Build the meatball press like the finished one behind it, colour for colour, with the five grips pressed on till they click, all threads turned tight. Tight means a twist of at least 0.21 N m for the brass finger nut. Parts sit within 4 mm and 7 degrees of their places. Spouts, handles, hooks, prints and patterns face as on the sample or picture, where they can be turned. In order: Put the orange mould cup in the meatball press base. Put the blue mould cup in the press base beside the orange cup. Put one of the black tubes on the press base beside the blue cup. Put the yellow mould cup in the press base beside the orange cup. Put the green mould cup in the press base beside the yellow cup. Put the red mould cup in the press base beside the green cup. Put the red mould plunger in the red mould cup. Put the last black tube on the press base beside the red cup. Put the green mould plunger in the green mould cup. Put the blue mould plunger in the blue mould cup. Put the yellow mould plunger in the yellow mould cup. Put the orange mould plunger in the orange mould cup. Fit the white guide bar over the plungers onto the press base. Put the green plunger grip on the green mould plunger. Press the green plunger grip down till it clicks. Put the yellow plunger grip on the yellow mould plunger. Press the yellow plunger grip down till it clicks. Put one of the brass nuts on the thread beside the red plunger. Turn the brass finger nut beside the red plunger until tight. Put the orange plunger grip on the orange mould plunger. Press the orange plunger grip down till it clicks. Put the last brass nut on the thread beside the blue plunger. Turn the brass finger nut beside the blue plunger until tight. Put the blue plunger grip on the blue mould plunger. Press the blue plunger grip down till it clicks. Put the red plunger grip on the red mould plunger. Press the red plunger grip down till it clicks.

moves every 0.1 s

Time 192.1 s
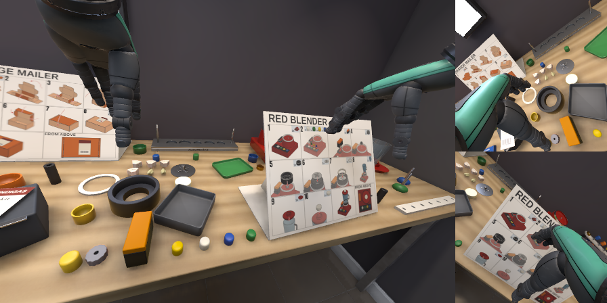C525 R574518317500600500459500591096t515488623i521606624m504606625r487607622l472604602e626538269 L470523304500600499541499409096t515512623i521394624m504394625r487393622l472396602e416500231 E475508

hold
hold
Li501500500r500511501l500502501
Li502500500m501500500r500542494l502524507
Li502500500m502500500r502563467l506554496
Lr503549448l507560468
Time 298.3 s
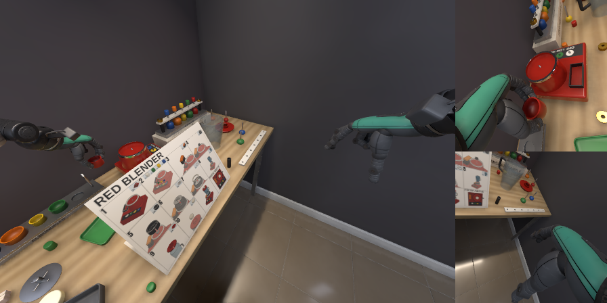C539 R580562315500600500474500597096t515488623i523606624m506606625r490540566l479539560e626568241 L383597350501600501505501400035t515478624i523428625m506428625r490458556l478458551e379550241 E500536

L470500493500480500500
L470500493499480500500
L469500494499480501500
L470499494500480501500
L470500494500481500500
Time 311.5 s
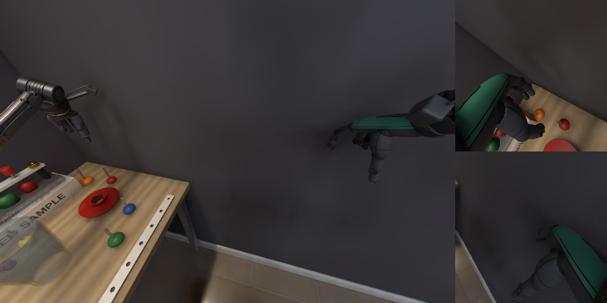C539 R580562315500600500474500597096t515488623i523606624m506606625r490540566l479539560e626568241 L369585369500600500571500430055t515488624i524418625m507418626r490460566l478461560e394555270 E500536

L497558495
L497558496500499500500
L497556496e500515492
L497553496e502513494
L497542496e502511496
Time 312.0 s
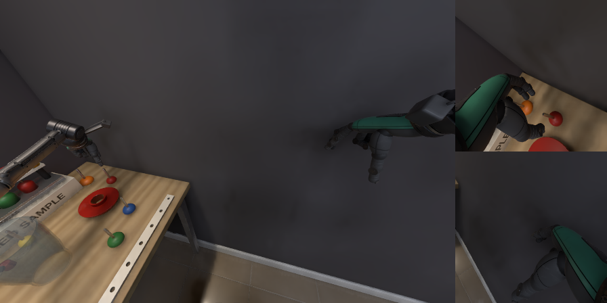C539 R580562315500600500474500597096t515488623i523606624m506606625r490540566l479539560e626568241 L367611367500600500572500431055t515488624i524418625m507418626r490460566l478461560e394564265 E500536

L499529498
L499516499
hold
hold
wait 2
L499509499
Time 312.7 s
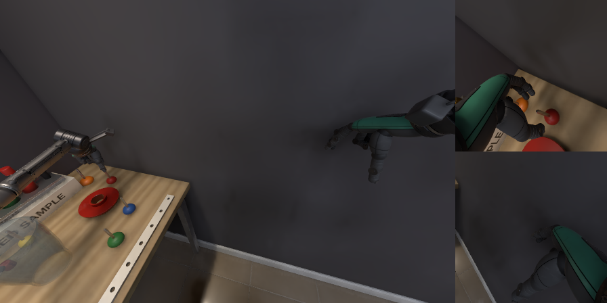C539 R580562315500600500474500597096t515488623i523606624m506606625r490540566l479539560e626568241 L367619367500600500572500431055t515488624i524418625m507418626r490460566l478461560e395566265 E500536

L499518499
L499527499500499500500
L499529499
L499529499
L499525500
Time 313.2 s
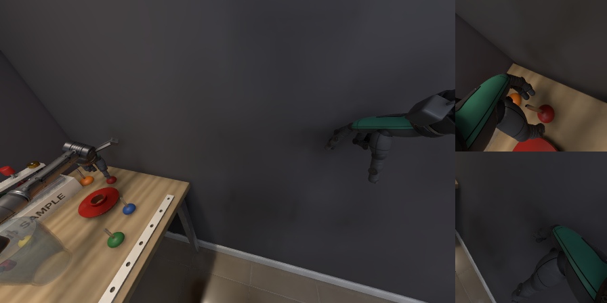C539 R580562315500600500474500597096t515488623i523606624m506606625r490540566l479539560e626568241 L366630366500600500573500431055t515488624i524418625m507418626r490460566l478461560e397570266 E500536

L500522500
L500522500
L500521500
L500518500
L500510499
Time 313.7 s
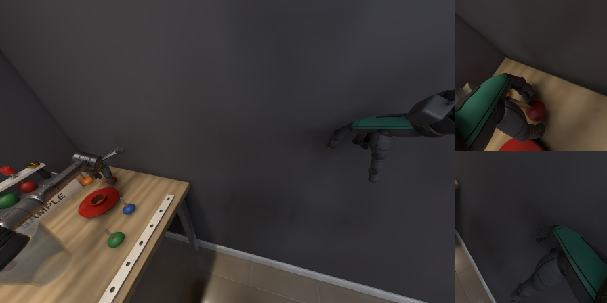C539 R580562315500600500474500597096t515488623i523606624m506606625r490540566l479539560e626568241 L366642366500600500572500431055t515488624i524418625m507418626r490460566l478461560e401573268 E500536

hold
hold
L500501500t500497500i500503500m500503500
Lt500491500i500508500m500509500
Lt500488500i500512500m500512500
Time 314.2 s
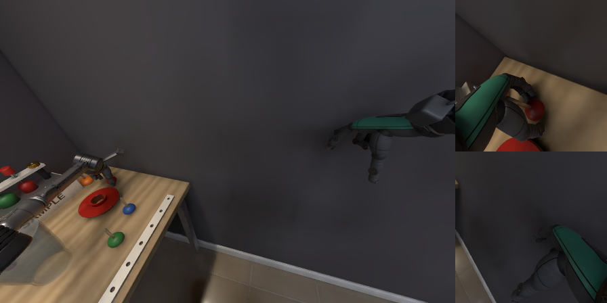C539 R580562315500600500474500597096t515488623i523606624m506606625r490540566l479539560e626568241 L366642366500600500572500431052t515487624i524420625m507419625r490460566l478461560e402573268 E500536

Lt500492500i500508500m500509500
Li500501500m500502499l501500499
Lt501492498i499502499m500502498r500500497l501500497
L500500500t501489497i499504499m500503498
L500494500t501490498r500500497l501500497
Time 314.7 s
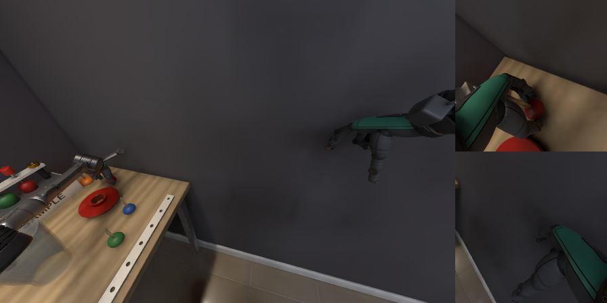C539 R580562315500600500474500597096t515488623i523606624m506606625r490540566l479539560e626568241 L366642366500600500572500431036t515478624i523428625m507427625r490460564l479461558e402573268 E500536

L500486500t500490498i500506499m499505499r500500497l501500497
L500477500t500494500i500504500m500504500
L499472500r500500497l500500498
L500472500r500500497l500500498
L500476500l500500498
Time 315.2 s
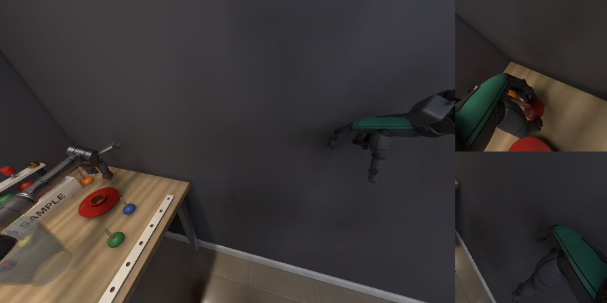C539 R580562315500600500474500597096t515488623i523606624m506606625r490540566l479539560e626568241 L366632366500600500573500431036t515479625i524428625m507428625r490460559l479461554e398571266 E500536

L500486500
Lt501493498r500499499l500499499
hold
hold
Lr499499499l500499499
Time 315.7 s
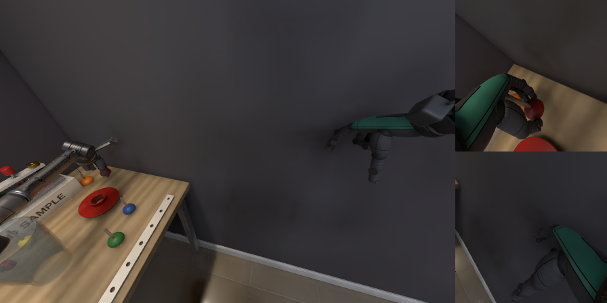C539 R580562315500600500474500597096t515488623i523606624m506606625r490540566l479539560e626568241 L366629366500600500573500431036t515478624i524428625m507428625r491459558l479460552e397570265 E500536

hold
hold
L501500499r500498499
hold
hold
L500499500
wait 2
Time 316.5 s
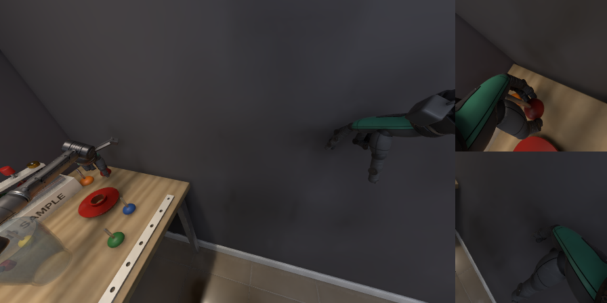C539 R580562315500600500474500597096t515488623i523606624m506606625r490540566l479539560e626568241 L366629366500600500573500431036t515478624i524428625m507428625r490457556l478459551e397570265 E500536

R491500501 L502488501500501500500e495493499
R481500502 L503475501500503500500
R469500503 L504459502500505500500
R461500504 L505451502500505500500
R455500505e488497536 L505444503500506500500
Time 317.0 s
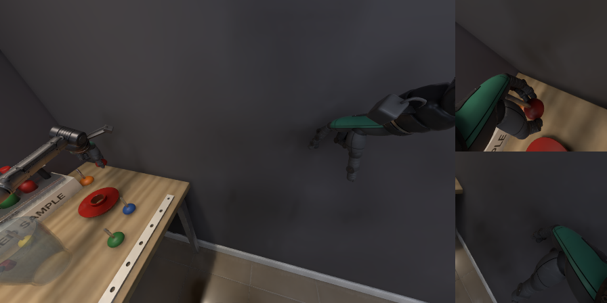C539 R567562317501600500474500597096t515488623i523606624m506606625r490540566l479539560e626564247 L368612367500600500568500427036t515478624i524428625m507428625r490457556l478459551e393565264 E500536

R453500505500500501500 L506443503500506500500t500492499i499505499m499504499
R454500506e477504542 L506443503500506500500t500490499m499505499
R458500505e482496535 L507443503500506500500
R468500504e486495525 L506442503500506500500t501488498i500506499m500506498
R478500502 L506443503499506500500i500507499
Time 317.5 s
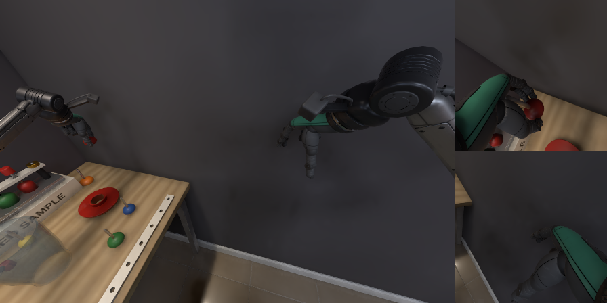C539 R547563319501600500475500597096t515488623i523606624m506606625r490540566l479539560e617564265 L371584369499600500560501420035t515478624i524429625m506428625r490457556l478459551e392557265 E500536

R489500500 L507444503500506500500l500499499
R496500500 L507448502500506500500
L505458502500505500500
L504470501
L502485501500502500500t500490498i499505499m500505499
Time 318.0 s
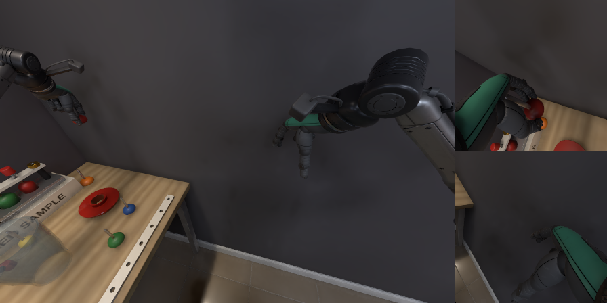C539 R544563319500600500474500597096t515488623i523606624m506606625r490540566l479539560e615564268 L374563370500600500554500416035t515478624i524429625m506428625r490457556l478458551e394549271 E500536

L501494500500501500500t500492499i499504499m500504499
Ll500500501
hold
L500500500t501491498
B499501501
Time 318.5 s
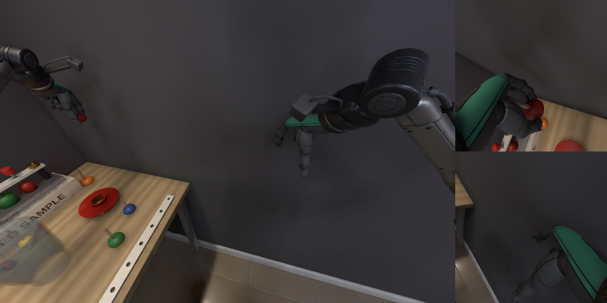C539 R544563319500600500474500597096t515488623i523606624m506606625r490540566l479539560e615564268 L374563370500600500553500415035t514479624i524429625m506428625r490457556l478458551e394549272 E500536

B496503502
B492505505
B488508508
B483512512
B479515514
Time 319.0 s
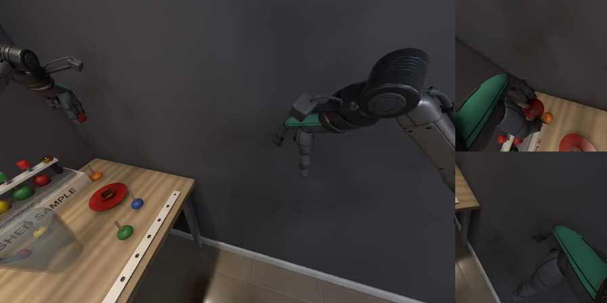C539 R544563319500600500474500597096t515488623i523606624m506606625r490540566l479539560e615564268 L374563370499600500553500415035t514479624i524429625m506428625r490457556l478458551e394549273 E500536

B475518517
B471520519
B467523522
B464525524
B461527526
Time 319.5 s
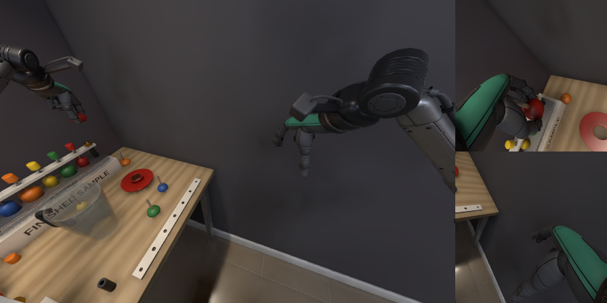C539 R544563319500600500474500597096t515488623i523606624m506606625r490540566l479539560e616564268 L374563370500600500553500415035t514479624i524429625m506428625r490457556l478458551e396549274 E500536

B458528528
B456530530
B454531531
B452533532
B450534533
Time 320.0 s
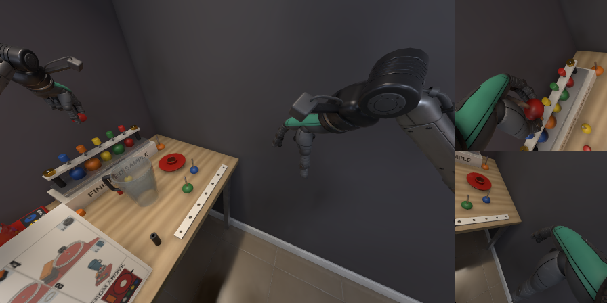C539 R544563319500600500474500597096t515488623i523606624m506606625r490540566l479539560e617564269 L374563370500600500553500415035t514479624i524429625m506428625r490457556l478458551e396549275 E500536

B449535534
B448535534
B448535535
B448535535
B449534534
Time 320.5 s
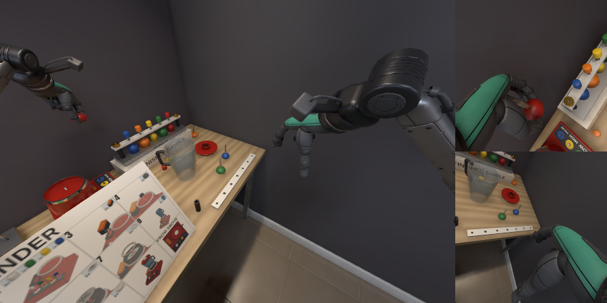C539 R545563319500600500474500597096t515488623i523606624m506606625r490540566l479539560e617564269 L374563370500600500553500415035t514479624i524429625m506428625r490457556l478458551e397549276 E500536

B450533533
B451533532
B453532531
B455531530
B458529529
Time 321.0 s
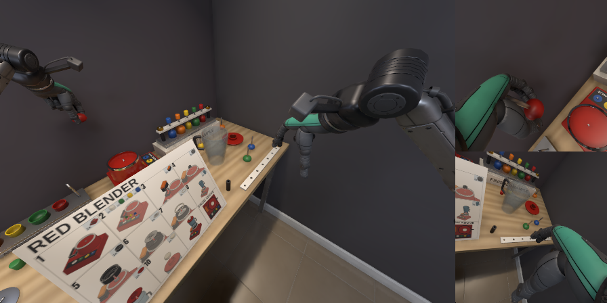C539 R545563320500600500474500597096t515488623i523606624m506606625r490540566l479539560e617564269 L374563370500600500553500415035t514479624i524429625m506428625r490457556l478458551e396549275 E500536

B460527527
B463525524
B466523522
B470521520
B474518518
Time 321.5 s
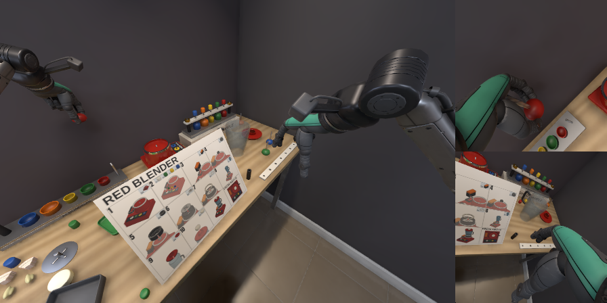C539 R545563320500600500474500597096t515488623i523606624m506606625r490540566l479539560e615564268 L374563370500600500553500415035t514479624i524429625m506428625r490457556l478458551e394549272 E500536

B479515515
B483512512
B487509509
B491507506
hold
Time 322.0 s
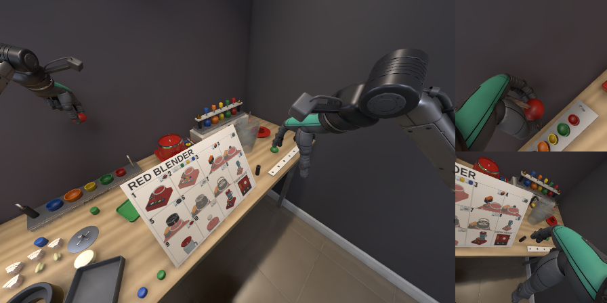C539 R545563320500600500474500597096t515488623i523606624m506606625r490540566l479539560e615564268 L374563370500600500553500415035t514479624i524429625m506428625r490457556l478458551e394549272 E500536

hold
hold
hold
hold
hold
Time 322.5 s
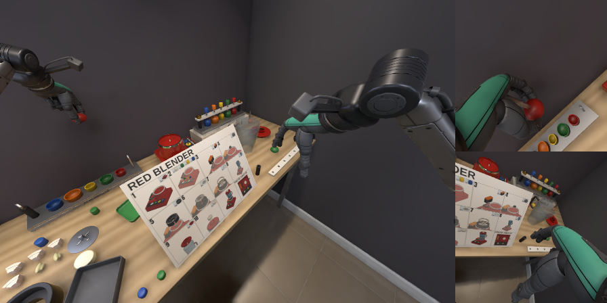C539 R544563319500600500474500597096t515488623i523606624m506606625r490540566l479539560e614564268 L374563370500600500553500415035t514479624i524429625m506428625r490457556l478458551e394549272 E500536

hold
hold
hold
L500510500t502492499i499505499
L500522500
